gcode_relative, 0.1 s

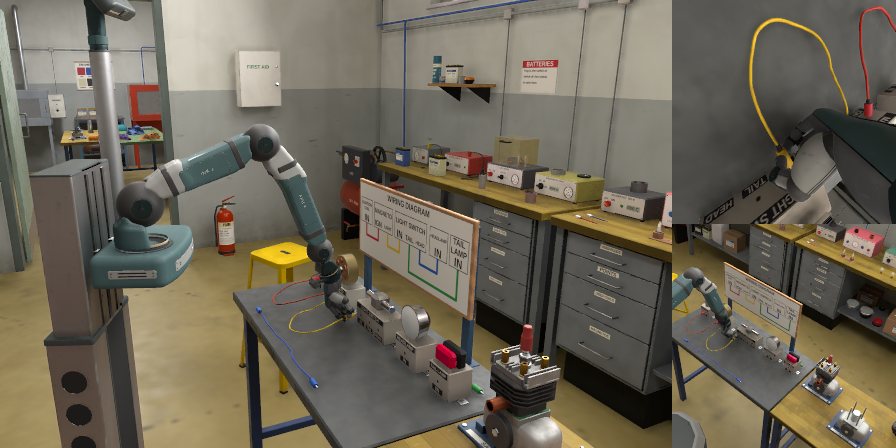R 599 156 812, 66 -36 -66, -29 69 -67, 1, tips 19 35 106, 18 57 108, 6 45 63. Base. Camera 479 -1338 1521, 5 96 -27, 100 -5 0

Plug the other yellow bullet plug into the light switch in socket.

G91 G1 X0.9 Y0.2 Z0.0 A0.0 B-0.2 C0.1 S0.1
M100 (thumb) -1.0 -3.2 2.6
M100 (index) -0.4 2.4 2.4
M100 (middle) 0.0 0.8 -1.2
